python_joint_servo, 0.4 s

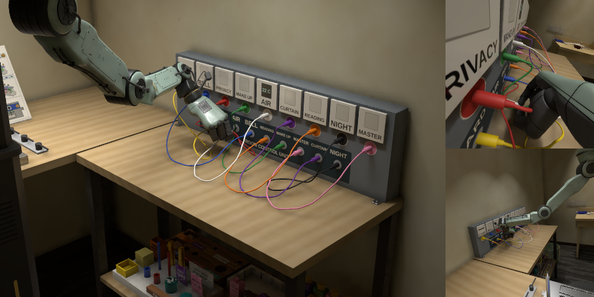R joints -27 44 43 -40 -92 132, 741 169 843, 37 -1 -93, -12 -99 -3, 0, tips 21 45 128, 25 65 131, 8 54 75, -13 52 67. Torso joints 666. Camera -502 -1263 1620, 60 70 -39, 76 -66 0
arm.servo_j([-0.477, 0.760, 0.747, -0.696, -1.604, 2.312])
arm.gripper.move(0.000)
arm.move_thumb(0.021, 0.045, 0.128)
arm.move_index(0.025, 0.065, 0.131)
arm.move_middle(0.008, 0.054, 0.075)
arm.move_ring(-0.013, 0.052, 0.067)
torso.move(0.666)

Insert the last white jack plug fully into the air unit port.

arm.servo_j([-0.482, 0.708, 0.867, -0.732, -1.600, 2.265])
arm.move_thumb(0.024, 0.061, 0.120)
arm.move_index(0.028, 0.050, 0.122)
arm.move_middle(0.008, 0.054, 0.076)
